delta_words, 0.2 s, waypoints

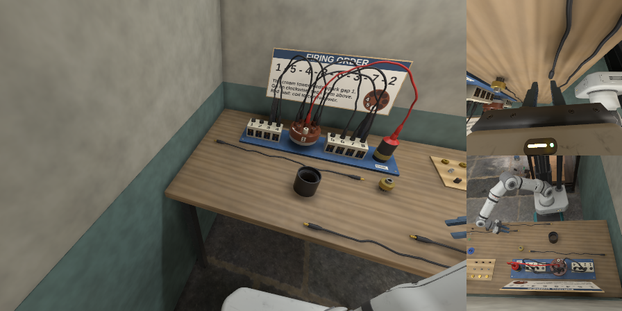R 612 534 276, -65 73 21, -20 11 -97, 25. Base. Camera 599, 0 68 73, 100 0 0

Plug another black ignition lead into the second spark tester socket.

R right 2 down 8 near 17 tipnear 4 cw 6 tipleft 7 B500500500
